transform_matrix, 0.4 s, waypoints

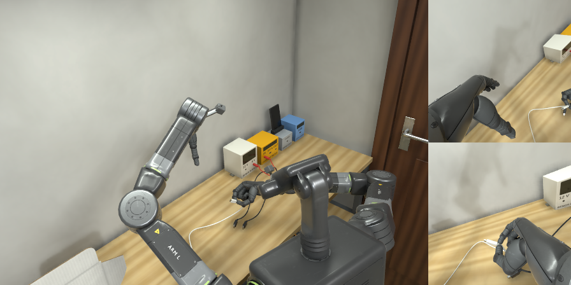R 521 -98 102, 4 85 -53, 100 -7 -4, 0, tips 17 36 106, 19 53 108, 7 44 63, -10 42 56, -22 42 51. L 559 51 363, 0 0 -100, -100 0 0, 96, tips 15 12 123, 21 -106 124, 4 -106 125, -13 -107 122, -28 -104 102. Base. Camera -367 477 1012, 74 -43 -52, -53 -84 -7
right matrix: 0.074 0.996 0.042 0.521 0.527 -0.075 0.847 -0.098 0.847 -0.041 -0.531 0.102; gripper: 0.000; thumb: 0.017 0.036 0.106; index: 0.019 0.053 0.108; middle: 0.007 0.044 0.063; ring: -0.010 0.042 0.056; little: -0.022 0.042 0.051
left matrix: 0.001 -1.000 -0.003 0.559 -1.000 -0.001 -0.002 0.051 0.002 0.003 -1.000 0.363; gripper: 0.096; thumb: 0.015 0.012 0.123; index: 0.021 -0.106 0.124; middle: 0.004 -0.106 0.125; ring: -0.013 -0.107 0.122; little: -0.028 -0.104 0.102
base: 0.000 0.000 0.000

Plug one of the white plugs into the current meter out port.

right matrix: 0.074 0.996 0.041 0.521 0.525 -0.074 0.848 -0.100 0.848 -0.041 -0.528 0.102; thumb: 0.018 0.043 0.102; index: 0.020 0.046 0.103; middle: 0.007 0.045 0.063; ring: -0.010 0.042 0.057; little: -0.021 0.041 0.052
left matrix: 0.001 -1.000 -0.002 0.558 -1.000 -0.001 0.000 0.048 0.000 0.002 -1.000 0.364
base: 0.020 -0.099 0.000
